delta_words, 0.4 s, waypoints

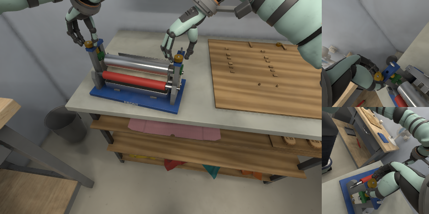R 50 228 357, 1 100 -1, -98 1 -21, 30, tips 12 18 104, 18 60 105, 3 61 105. L -221 227 433, -2 100 3, 95 2 -31, 30, tips 13 -18 105, 18 -61 106, 4 -61 106. Base. Head 0 34. Camera 403, 0 78 62, 100 0 0

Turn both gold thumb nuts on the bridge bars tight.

R right 0 cw 4 close 6t500505500i500497500m500497500 L down 1 cw 4 close 14t500493500i500508500m500507500 B500500500
